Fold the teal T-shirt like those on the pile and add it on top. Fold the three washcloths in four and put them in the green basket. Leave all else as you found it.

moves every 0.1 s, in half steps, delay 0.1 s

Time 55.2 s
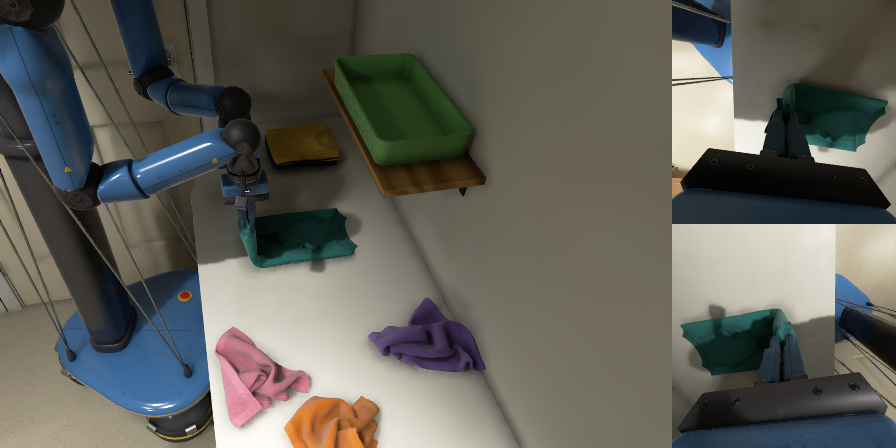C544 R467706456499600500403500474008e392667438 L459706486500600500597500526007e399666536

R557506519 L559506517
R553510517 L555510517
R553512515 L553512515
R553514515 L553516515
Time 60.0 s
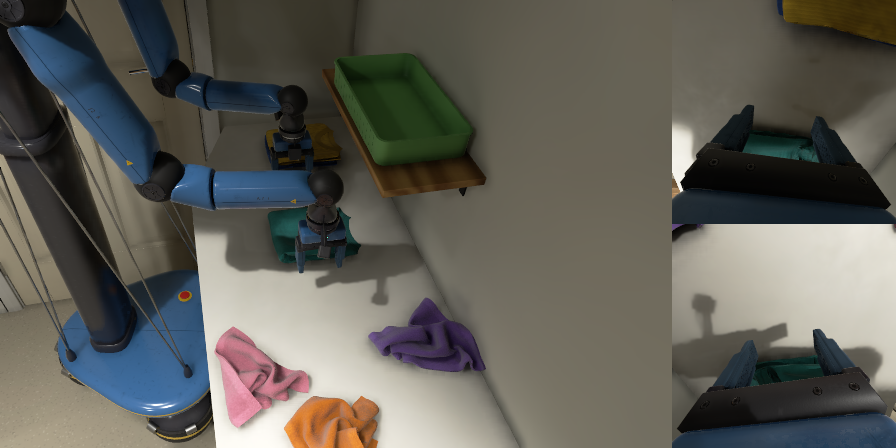C544 R506723440500600500403500475079e426661438 L485723520500600500597500525081e407665540

hold
R496500498 L502500494500508500500
R492498498500502500497 L505502486500516500500
R486498495500506500500 L505502476500524500500
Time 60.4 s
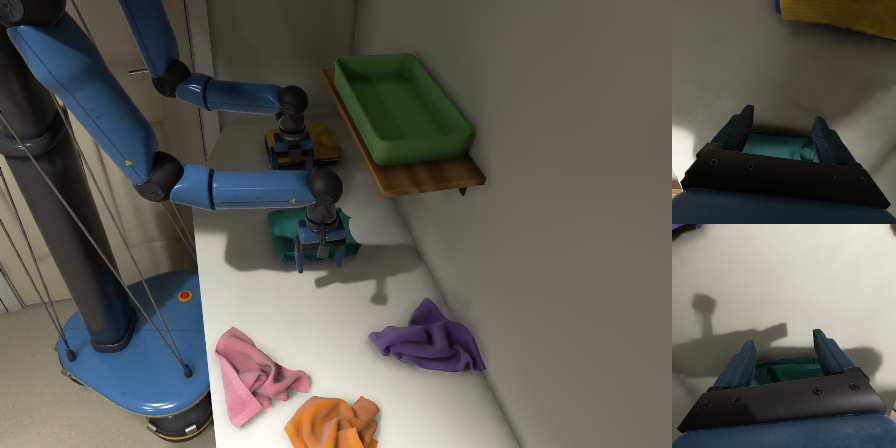C544 R505723440500600500403500476079e425661438 L485723519500600500598500520081e408665540

R482496493500506500500 L507502470500530500504
R480496493500506500500 L507502470500534500500
R480498495500506500496 L507502470500534500505
R482496495500506500500 L507502468500532500500
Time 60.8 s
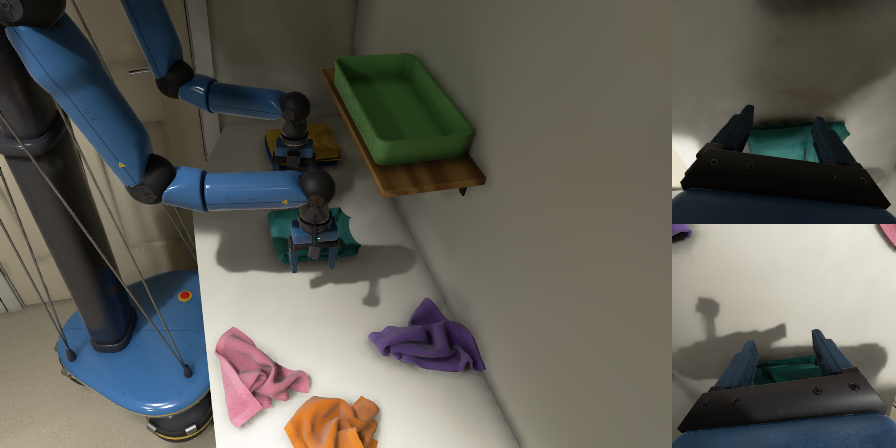C544 R501722439500600500402500480072e421663438 L487724512500600500600500495081e411664538

R482496493500506500497 L509504470500532500507
R482498493500506500500 L509504470500534500500
R482496493500506500500 L509502468500534500500
R480496495500506500500 L509502468500534500500
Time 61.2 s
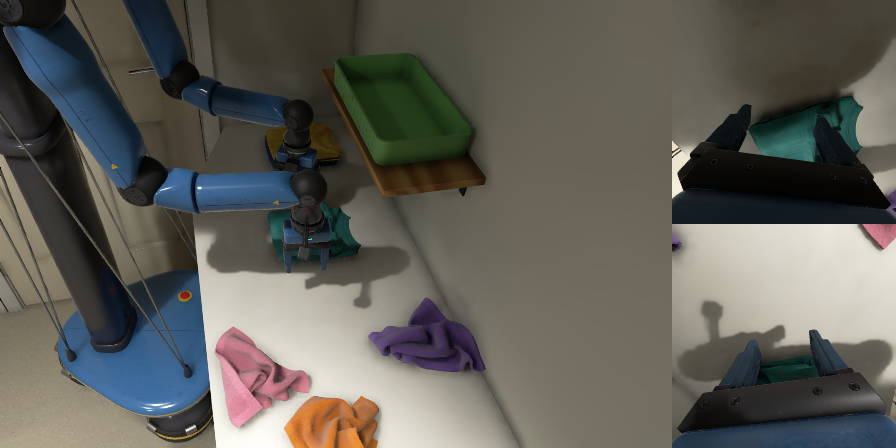C544 R497721437500600500401500485069e417664437 L489724505500600500595500469088e415663535

R482498495500506500495 L507502470500532500504
R482498493500506500500 L507504470500532500500
R480496493500506502500 L509502468500534500500
R482496495500506500500 L509502470500534500500
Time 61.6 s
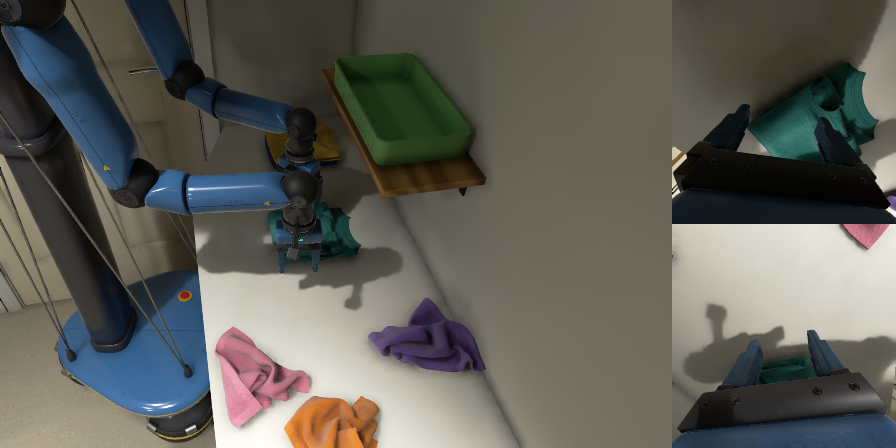C544 R493720436500600500401500490064e413665437 L491725498500600500584501446092e419661531

R482498495500506500494 L509504470500532500500
R480498497500508500500 L507506470500532500500
R478496497500510500496 L507504472500534498500
R476496499500510500500 L505506474500534500500
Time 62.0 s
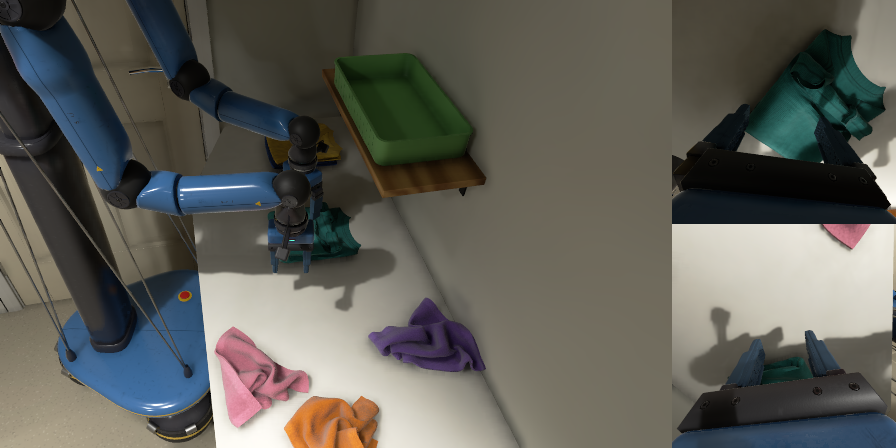C544 R488720435500600500400500496054e408666437 L493726492500600501567501426092e422659528

R474496501500510500495 L507508474500532500500
R474496501500510500500 L507508474498532500500
R474498501500510502496 L505508476498532500500
R476498501500510502500 L507508476500534500500
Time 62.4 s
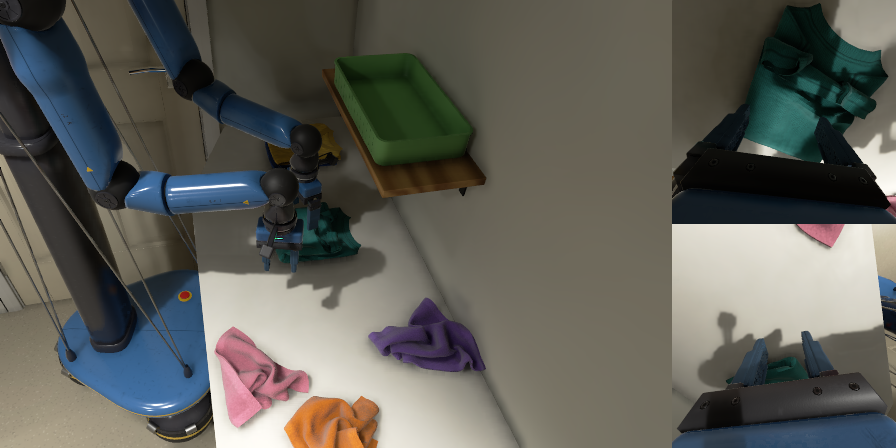C544 R483719435500600500400500504045e403667437 L494728486500600500546500411092e426657524

R476498501500510500500 L507510476500532500500
R476498503500512500500 L507518478500526500500
R478498505500510500500 L503528482500522500500
R484498505500508500500 L502530490
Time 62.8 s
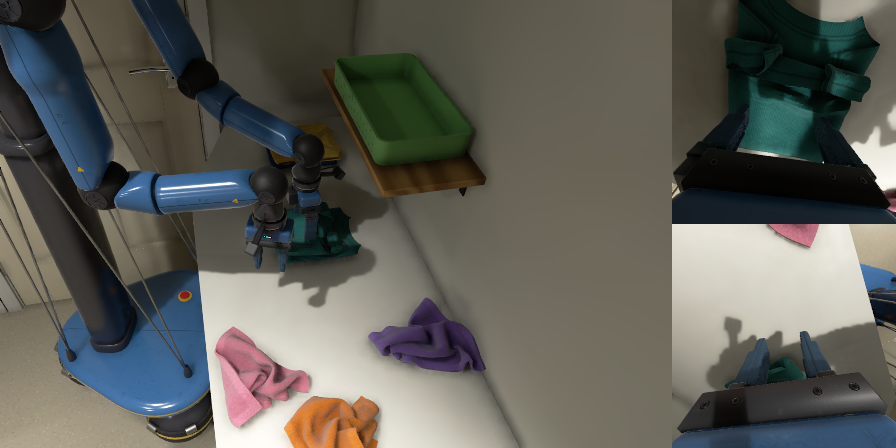C544 R478719436500600500401500512045e398667437 L496733481500600501526501404092e430654521

R490500504500506500497 L500528498
R496500502 L500516500
L500504502
hold
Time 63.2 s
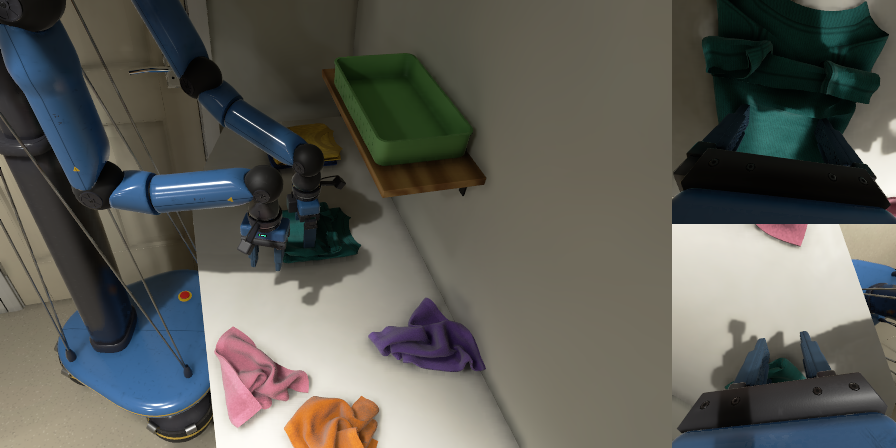C544 R476719436500600500401500515045e397667437 L496737481500600500525500403092e431653520

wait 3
L500500500
hold
L500502500
L500504500500502500500
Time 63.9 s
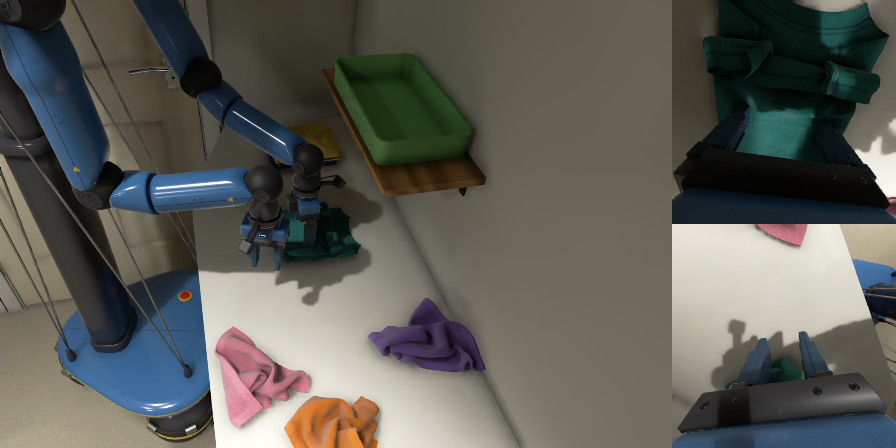C544 R476719436500600500401500514042e397667437 L496737481500600500526500403092e431653520

hold
L500502500
L500504500
L500504500
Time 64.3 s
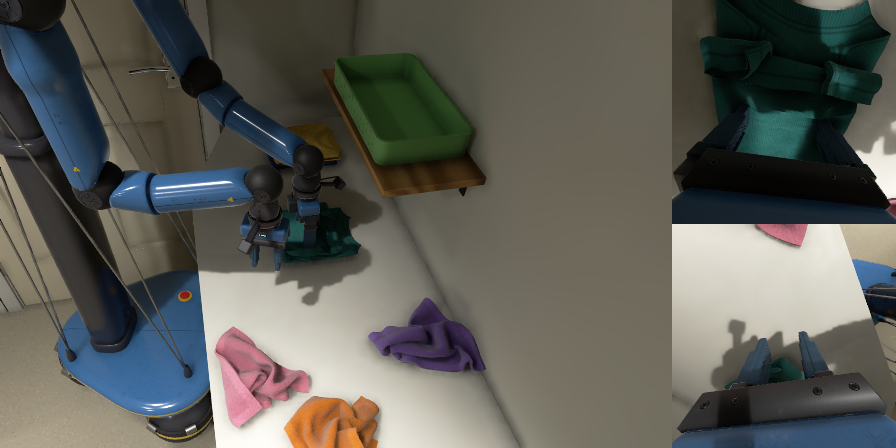C544 R476719436500600500401500514042e397667437 L496738481500600500525500403092e431652519

L500504500
L498506502500496500500
L496506506500488500500
L492506510500480500500
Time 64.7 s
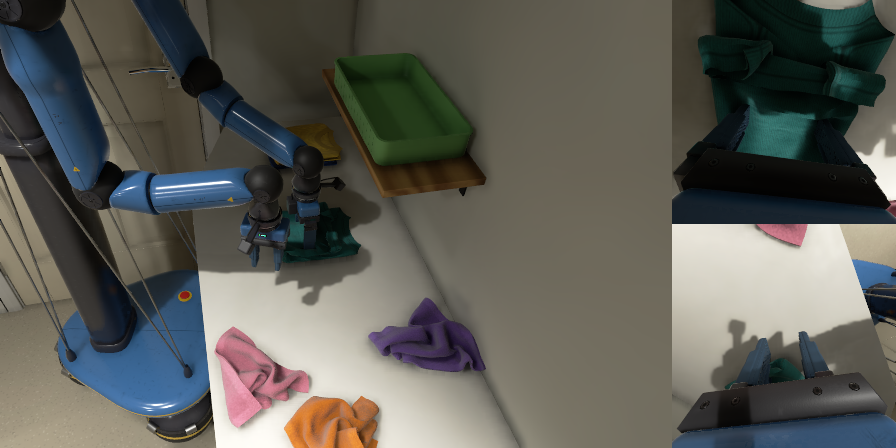C544 R476719436500600500401500514042e397667437 L496738481500600500529500404092e431653520

L489504514500472500500
L487504515500468500500
L487504517500468500500
L487504517500468500500
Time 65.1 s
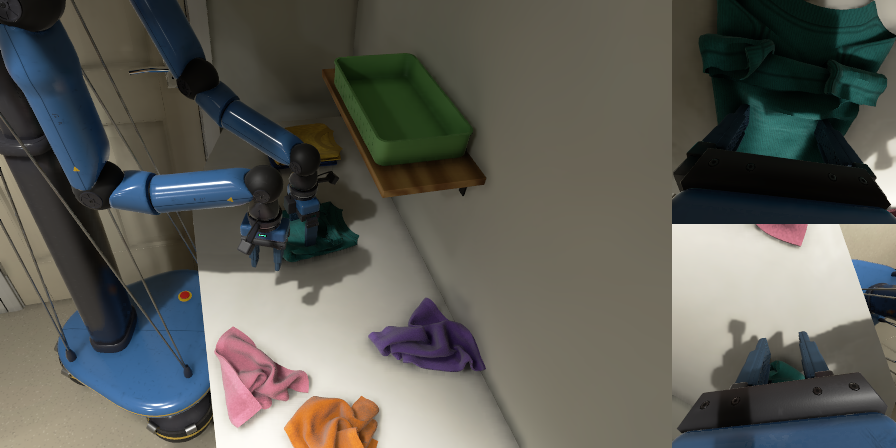C544 R476719436500600500401500514042e397667437 L493739484500600500549500413092e427655522

L487504515500466500500
L485504515500466502500
L485504515500466502500
L487504517502466500500
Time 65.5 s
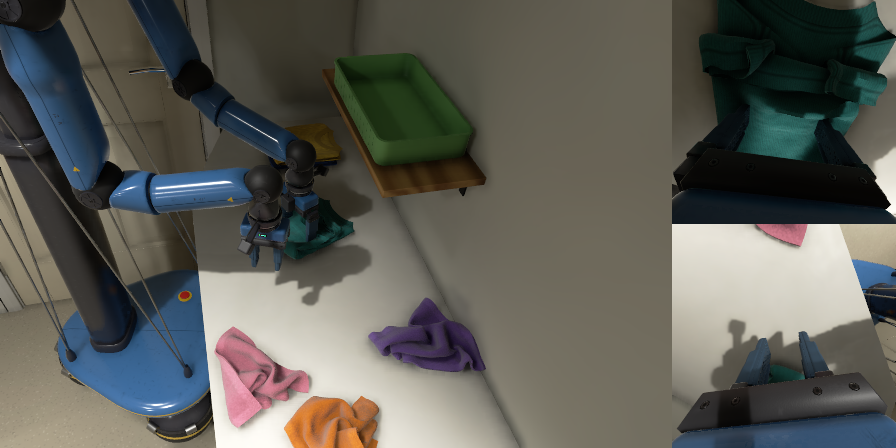C544 R476719436500600500401500514042e397667437 L491739487500600500569499428092e424658525

L487504517502468500500
L485506515500468502500
L487504515500466502500
L487504517500466500500
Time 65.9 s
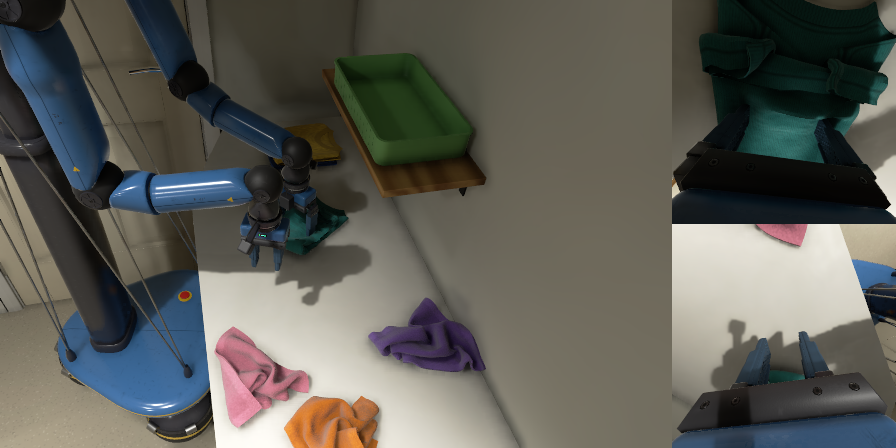C544 R476719436500600500401500514042e397667437 L489739490500600500585500447092e421660527

L485504517500468500500
L485504515500468502500
L485506515500466502500
L485504515500466500500
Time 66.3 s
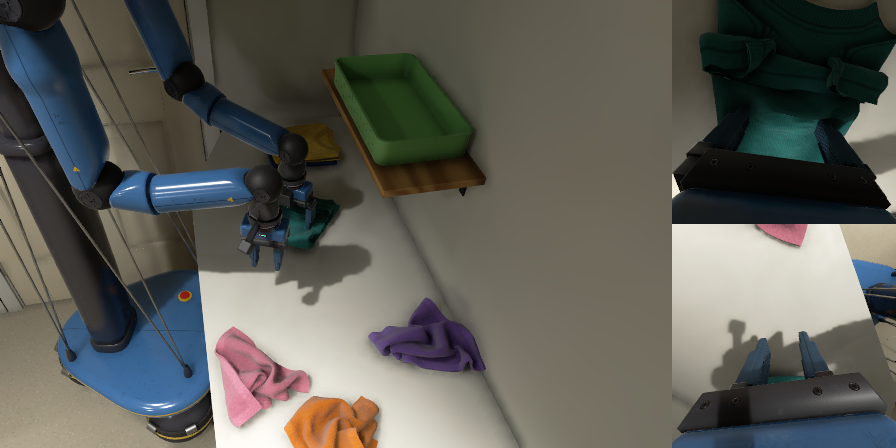C544 R476719436500600500401500514042e397667437 L486739494500600500595499470092e417661530

L485504517500466500500
L485504517502466502500
L487504515502468502500
L487506515500468500500
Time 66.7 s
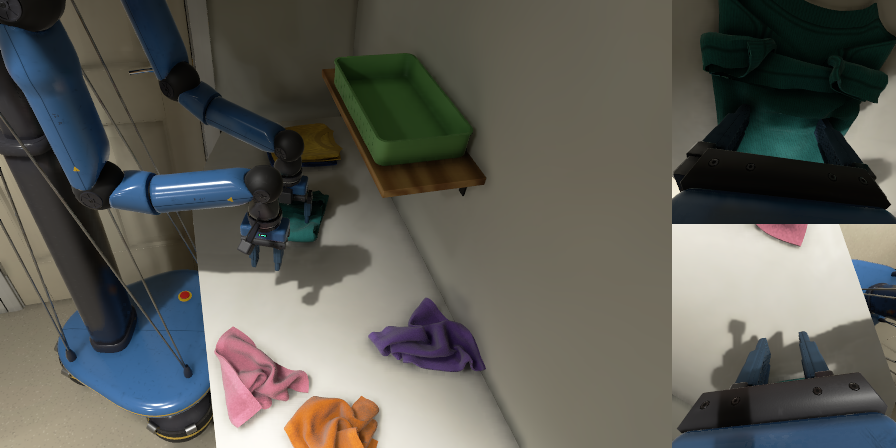C544 R476719436500600500401500514042e397667437 L484739497500600500600500494092e414663532

L485504517500466500500
L485504517500466502500
L485506517500468502500
L485504515500468500500
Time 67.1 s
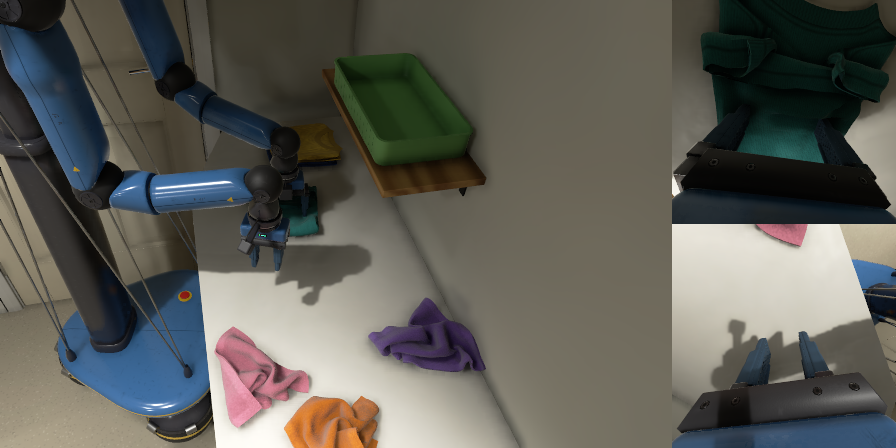C544 R476719436500600500401500514042e397667437 L481739500500600500598500518092e410664534

L485504515500466500500
L487504515500466502500
L487504515500466502500
L485504517500468500500
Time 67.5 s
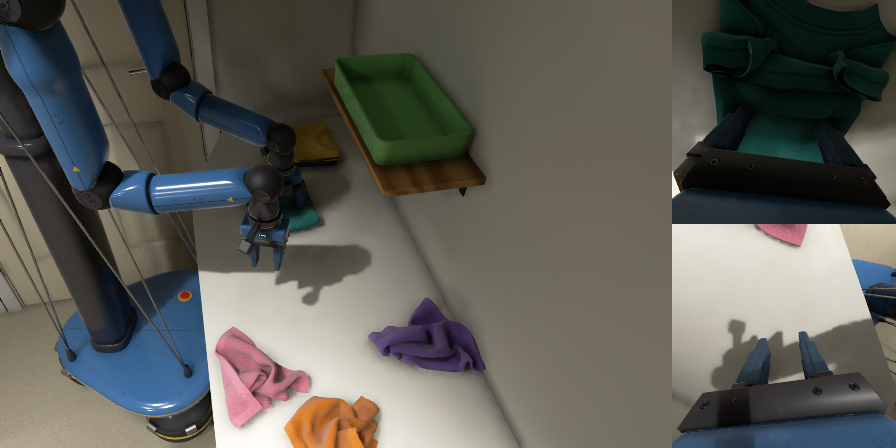C544 R476719436500600500401500514042e397667437 L479739503501600500590500543092e407665536

L485504517502468500500
L485504515502466502500
L485506515500466502500
L485504515500468500500
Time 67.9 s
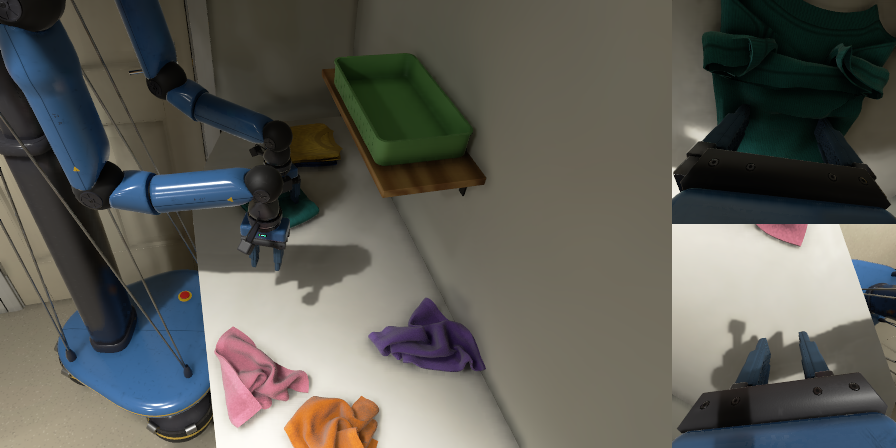C544 R476719436500600500401500514042e397667437 L476739506500600500577500563092e404666538

L487504517500468500500
L487504517500466502500
L485504515500466502500
L485504515500466500500
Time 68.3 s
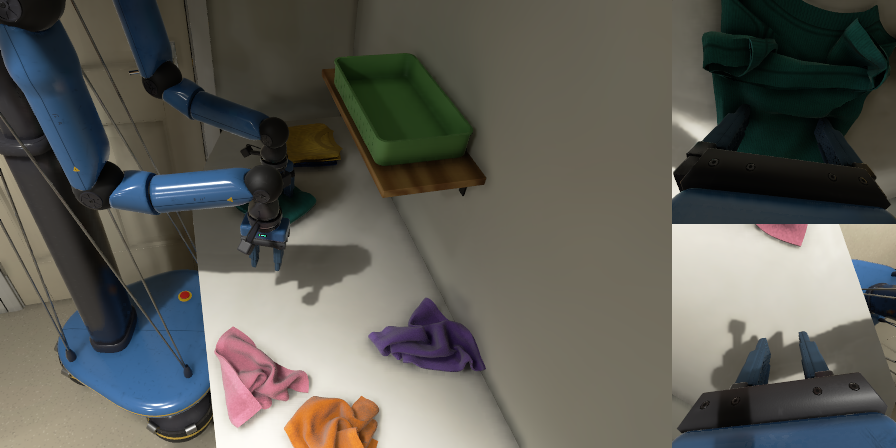C544 R476719436500600500401500514042e397667437 L473739509500600500559500581092e401666540

L487504515500468500500
L487504515500468502500
L485504517500466502500
L485504517500466500500
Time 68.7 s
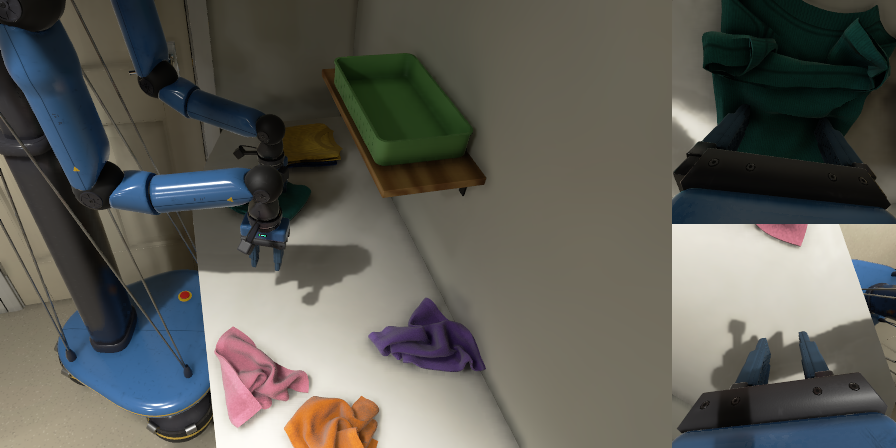C544 R476719436500600500401500514042e397667437 L471739512500600500538500593092e397667542

L487504515500468500500
L487504513500472502500
L489504512500478502500
L494504508500486500500
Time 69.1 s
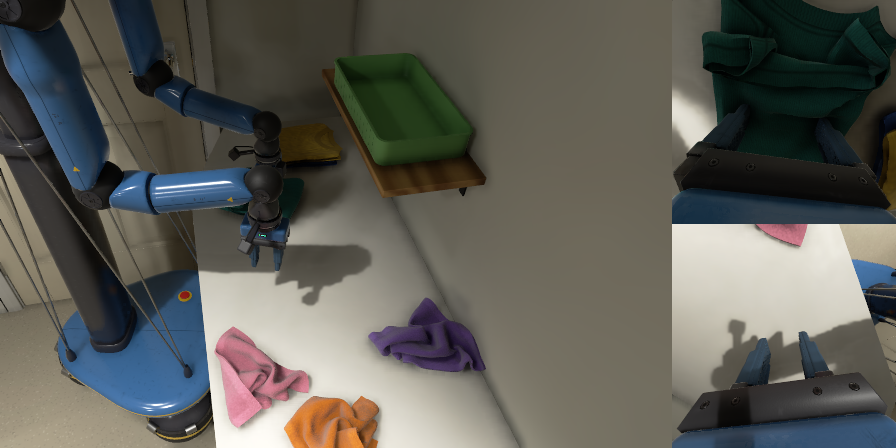C544 R476719436500600500401500514042e397667437 L469739515500600500517500599092e395667543

hold
hold
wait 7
R500494502 L498500502
R500482502e500482500 L498486502e500482500
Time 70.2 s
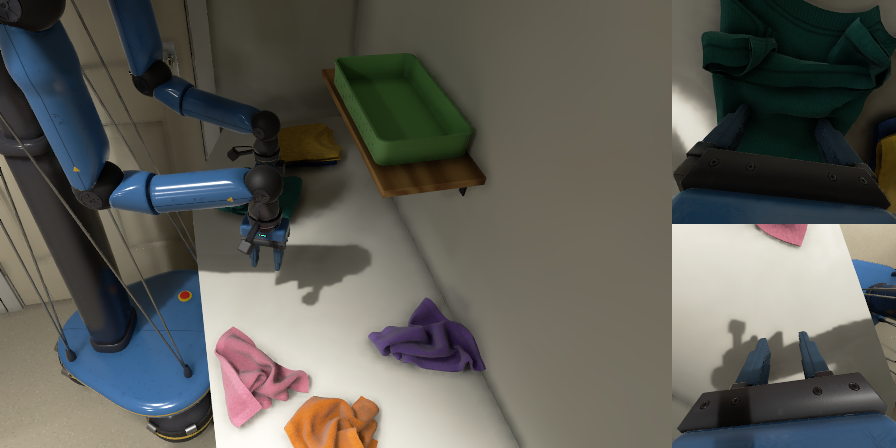C544 R476718436500600500401500514042e397667437 L469738515501600500515500599092e394667543

R500466500e500464500 L498470502e502464500
R500458500e500456500 L498460500e502456500
R498458500e500458500 L498458500e502458500
R498466500e500462500 L500466500e502462500
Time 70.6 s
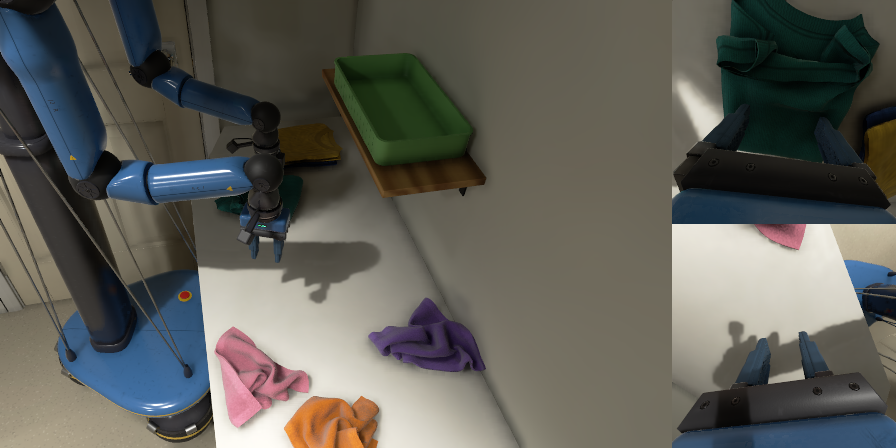C544 R476710436500600500401500514042e397659437 L468730516500600500515500599092e394659543

R500482500e500478500 L500482500e502478500
R500496500
hold
hold
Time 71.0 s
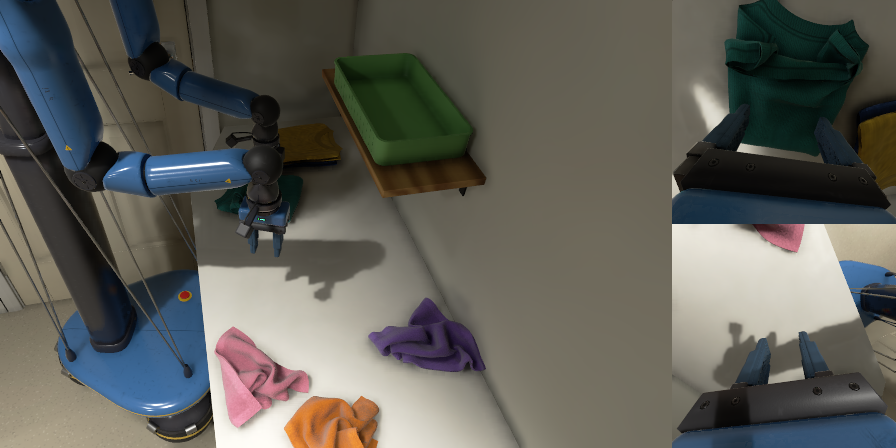C544 R476708436500600500401500514042e396656437 L468728516500600500515500599092e394656543

hold
hold
hold
R502502510 L502498504500506500500
R503506522 L506498508500514502496
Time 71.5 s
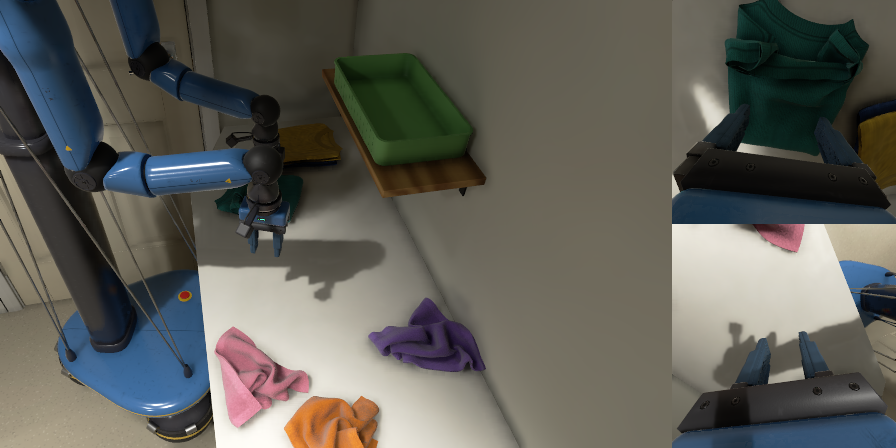C544 R476708436500600500401500514042e397656437 L468728516500600500516500599092e394656543

R502510534500500502500 L509498512500524502500
R504512542 L511498517498530502492
R504512546500500502500 L511496519498532502500
R502512546 L511496519500534502495
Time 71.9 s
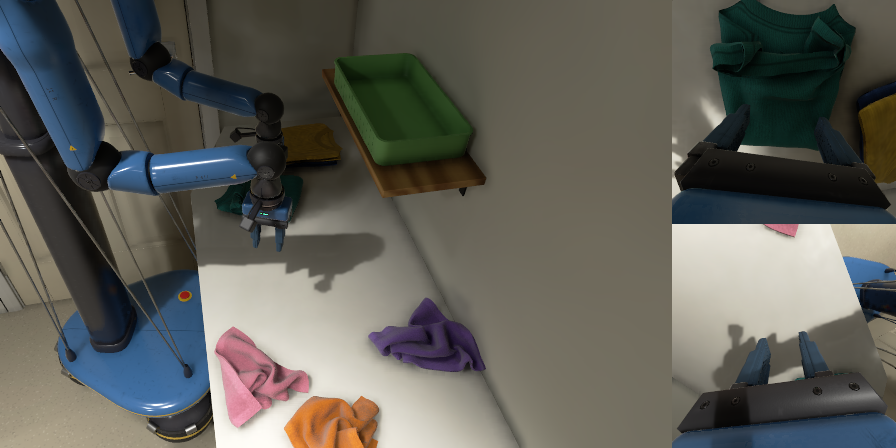C544 R477710445499600500401499514042e398656438 L470728519499600499535502594084e396656543

R502512546500500502500 L513496517500534500500
R504512546 L513496517498532500496
R506512546500500502500 L511498517498532502500
R504514546500500504500 L511498519500534502496
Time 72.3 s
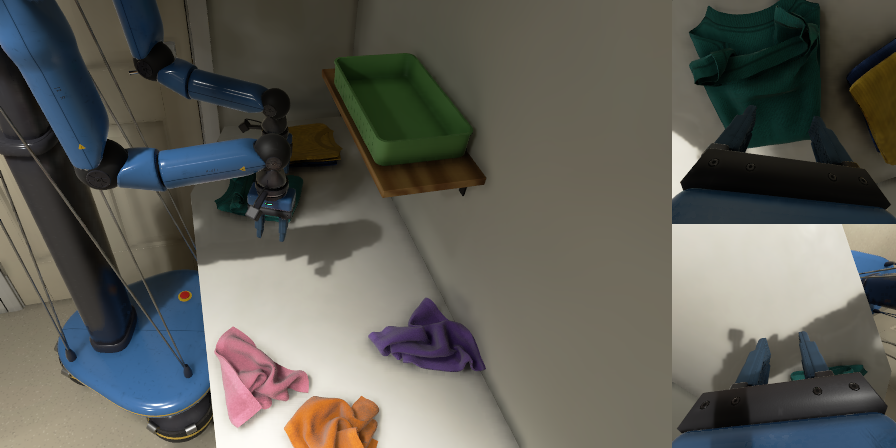C544 R478713455497600499401498514042e402655440 L473727523498600498557503582075e398655543

R504514548 L511498519500534502500
R504512548 L511496519498532502496
R504512546500500502500 L511496517498532502500
R504512546 L511498517498534502496
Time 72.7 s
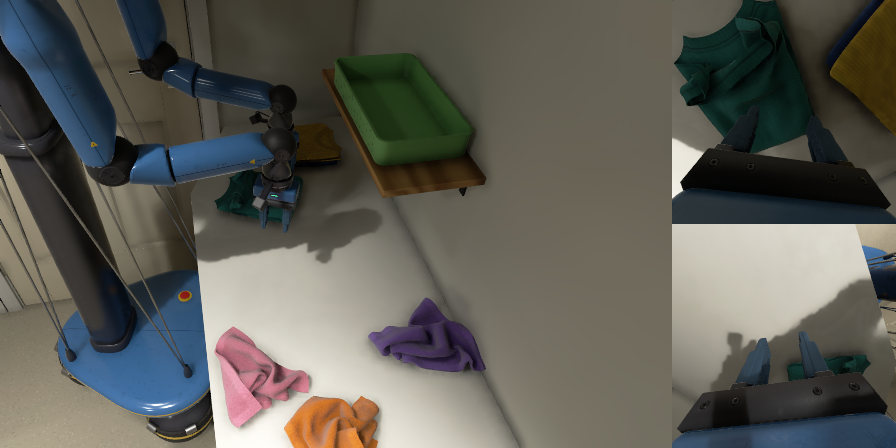C544 R479716467495600498401496514042e406655442 L476726527495600498578505562067e401655543

R504512546500500502500 L511498517500534502500
R504512546 L513496515500532502495
R504512546502500502500 L514498511498532502500
R504514546502500504500 L514500507498532502496
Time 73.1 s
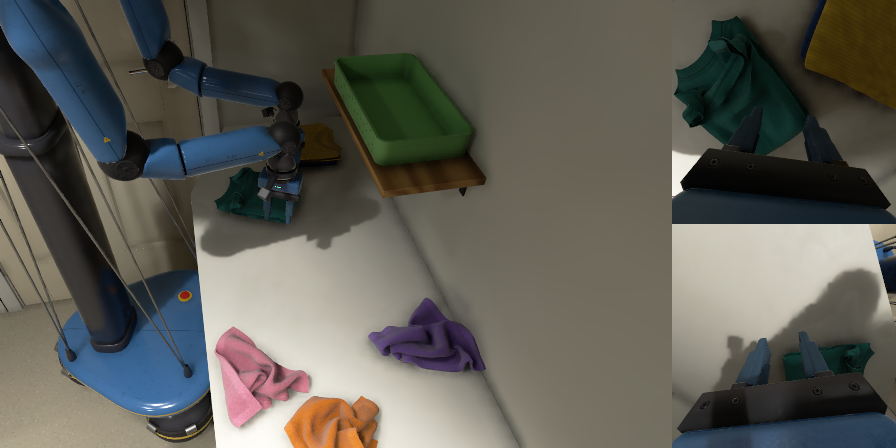C544 R479719476494600498401494514042e411654446 L479726530493600498590507542058e405654543

R506516544502500504500 L514502503500532502500
R506516544502500504500 L514504501500532504495
R506518544504500504500 L516504497500534504500
R506518546504500504500 L518504493500534504496
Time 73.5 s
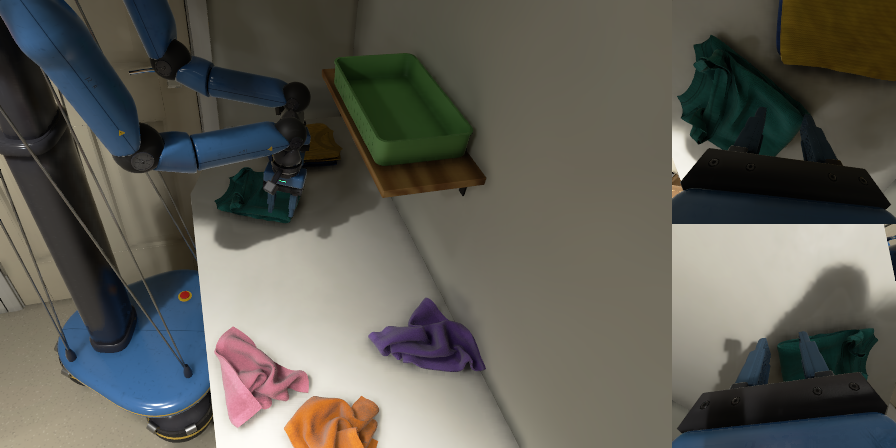C544 R481723486491600499401491514042e417651451 L482727531491600499598509518049e410653542

R506516546504500504500 L516506493500532506500
R506518544504500504500 L514508493498530506497
R504528536502500504500 L512518493498526504500
R503538528502500502500 L512528495500520502500
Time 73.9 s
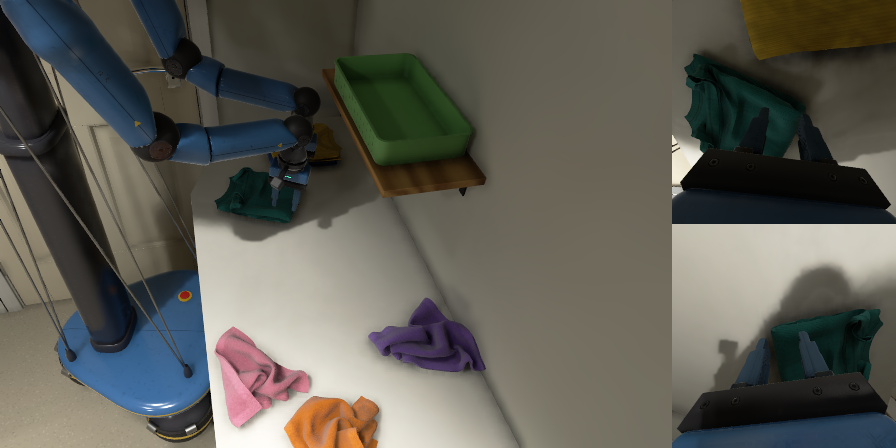C544 R482728496487599502402487514042e424648457 L485729529487599501599514494042e417651540

R501538516 L508532498500512500500
R502532504 L502530498
R500518500 L498518500
R498504498500500500500
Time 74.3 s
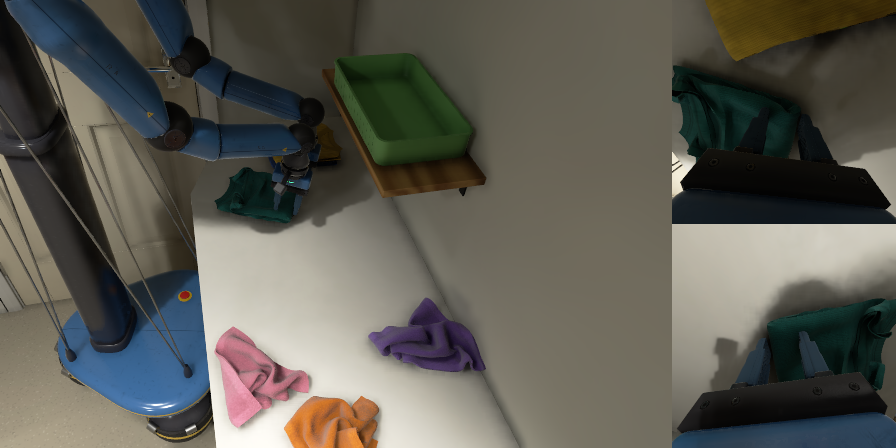C544 R483735499486599502402486514042e428646459 L487736528486599502598514486042e421650540

hold
R500500500
L500500500
hold
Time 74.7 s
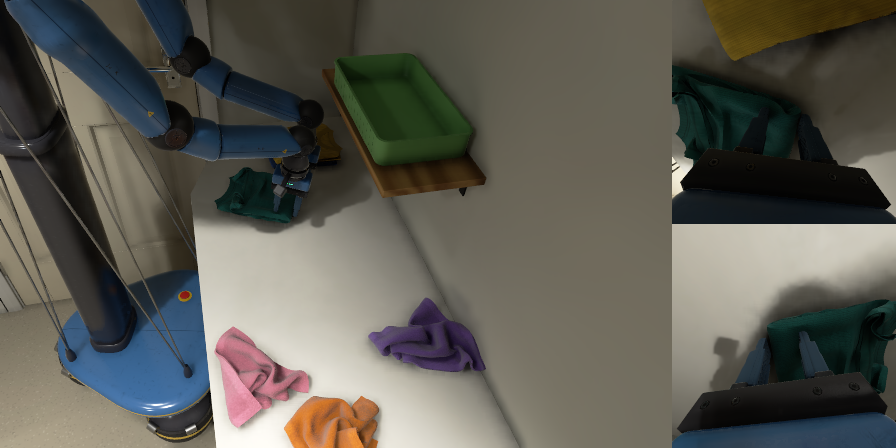C544 R482736499486599502402486514042e428646459 L487736529486599502598514486042e421650540

hold
R498502500 L500502500
R498504500 L498504500
R498506500 L498506500
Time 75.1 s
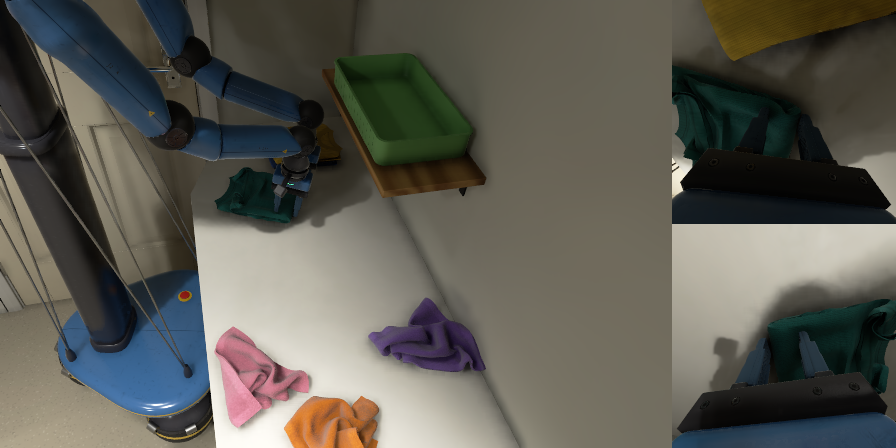C544 R482736499486599502402486514042e428646460 L487736529486599502598514486042e421650540

R500506500 L498506500
R500506500 L500504500
R500506500 L500504500
R498506500 L498506500
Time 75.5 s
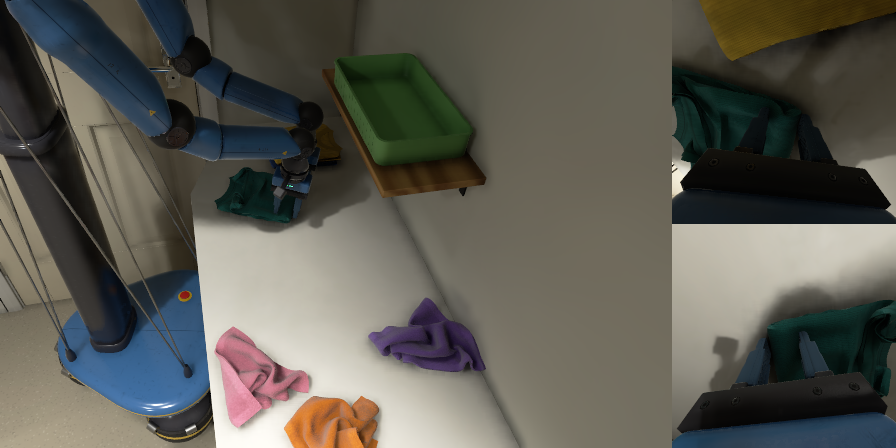C544 R482737499486599502402486514042e429645460 L487737529486599502598514486042e421650540

R498506500 L498506500
R498506500 L498506500
R498504500 L498506500
R496504502 L496504502
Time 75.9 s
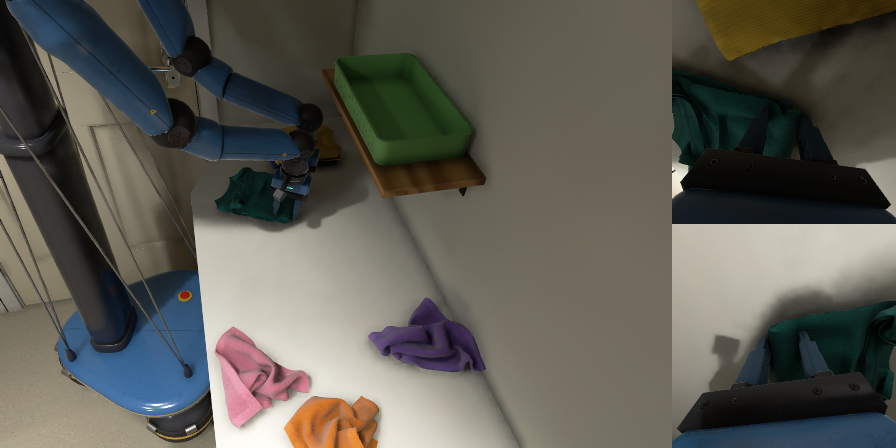C544 R482739499486599502402486514042e429645460 L486739529486599502598514486042e422650540

R494504502500500500493 L494502502500500500492
R492500502 L492502502
R492498502500500500486 L492502500500500500490
R492500500 L490502502
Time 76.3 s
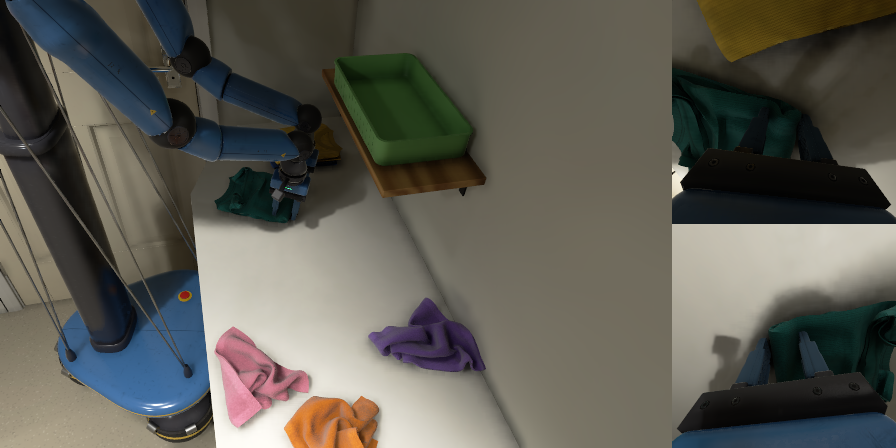C544 R481739499486599502402486514042e428646460 L485739529486599502598514486042e420650540

R492500500500500500482 L490502502500500500490
R492500502 L492502502500500500490
R492502502500500500490 L492504502500500500490
R492504500500500500490 L494504502500500500490
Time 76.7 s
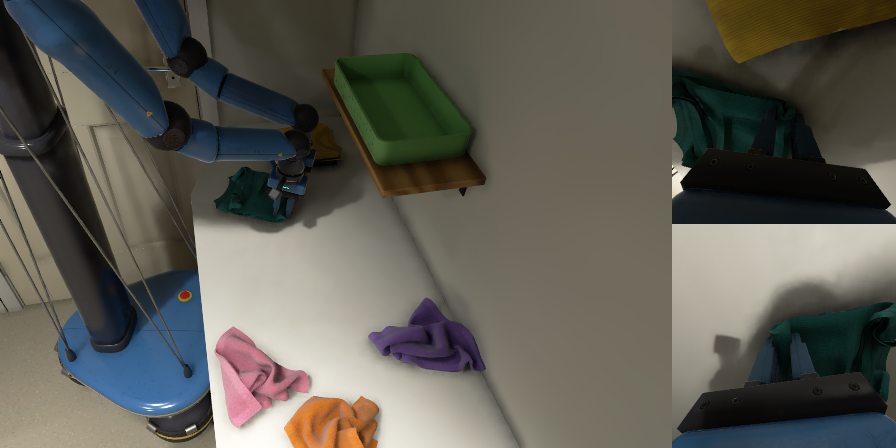C544 R479739499486599502402486514016e426646459 L483739529486599502598514486021e418651540

R494504500500500500495 L494502502500500500490
R492502502 L492504502500500500492
R492502502500500502495 L492504502500500500493
R494504500500500502495 L494504502500500500494
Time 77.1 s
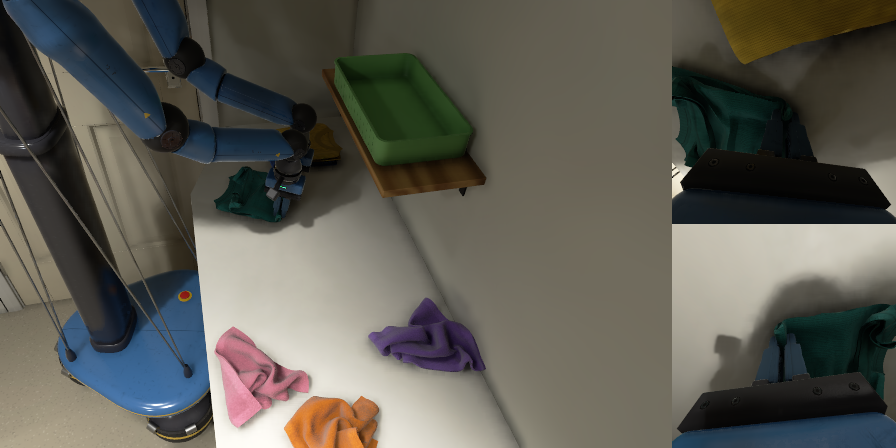C544 R477739500486599502402486514008e425647459 L482739529486599502598514486011e417651540

R498504498500500500500 L496504502500500500495
R498504498 L498504502500500500495
hold
R498506498
